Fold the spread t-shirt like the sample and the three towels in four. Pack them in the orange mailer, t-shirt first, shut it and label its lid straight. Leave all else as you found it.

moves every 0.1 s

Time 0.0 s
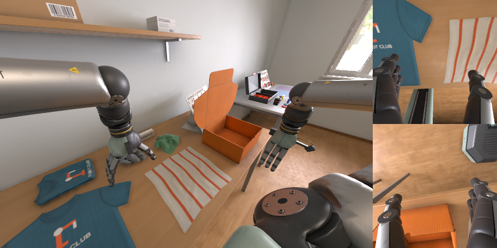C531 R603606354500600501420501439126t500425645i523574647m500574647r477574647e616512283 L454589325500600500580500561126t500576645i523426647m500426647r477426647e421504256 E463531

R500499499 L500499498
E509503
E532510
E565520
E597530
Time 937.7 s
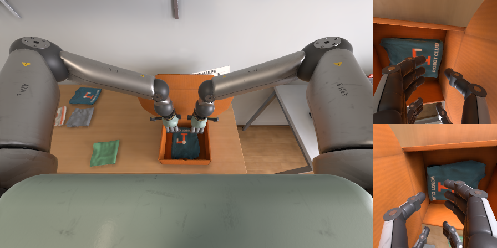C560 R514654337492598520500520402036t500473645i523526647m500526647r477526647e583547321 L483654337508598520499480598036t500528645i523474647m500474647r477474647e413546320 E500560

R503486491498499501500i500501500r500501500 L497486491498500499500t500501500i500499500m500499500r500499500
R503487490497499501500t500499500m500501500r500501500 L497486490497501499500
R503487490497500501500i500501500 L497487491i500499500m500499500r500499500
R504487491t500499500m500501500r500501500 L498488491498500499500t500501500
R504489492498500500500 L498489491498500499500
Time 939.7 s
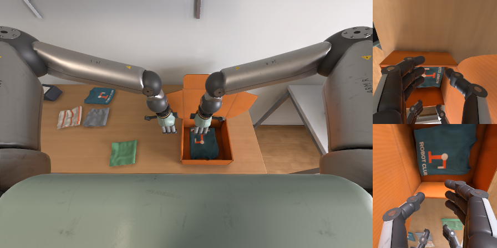C560 R516644330489598514500514401039t500471645i523527647m500528647r477527647e592541319 L481644330510599514500486599039t500529645i523473647m500473647r477473647e410541317 E500560

B500564500
B500566500
B500567500
B500567501
B500566501
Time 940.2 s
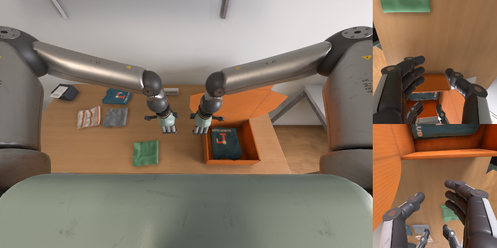C560 R516644330489598514500514401039t500471645i523527647m500528647r477527647e594541319 L481644330510598514500486599039t500529645i523473647m500473647r477473647e411541317 E500560

B500564500
B500560500
B500555500
B500549500
B500542501
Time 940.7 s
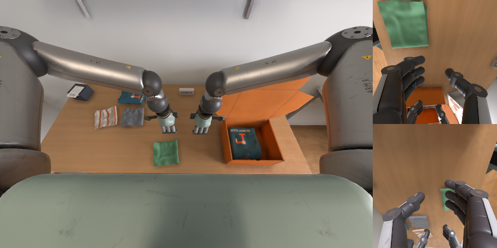C560 R517644330490598514500514401039t500471645i523527647m500528647r477527647e593541319 L481644330511598514500486599039t500529645i523473647m500473647r477473647e411541317 E500560

B500536501
B500528500
B500520500
B500510500
hold
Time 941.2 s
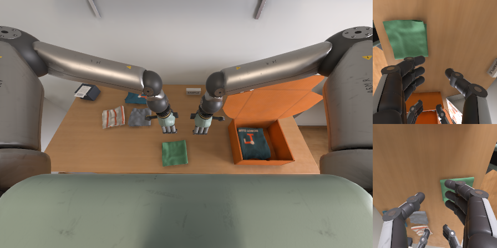C560 R517644330490598514500514401039t500471645i523527647m500528647r477527647e591541319 L482644330511598514500486599039t500529645i523473647m500473647r477473647e409540317 E500560

hold
hold
hold
hold
R497500497500503500500t500499500i500501500 L495499498500501500500
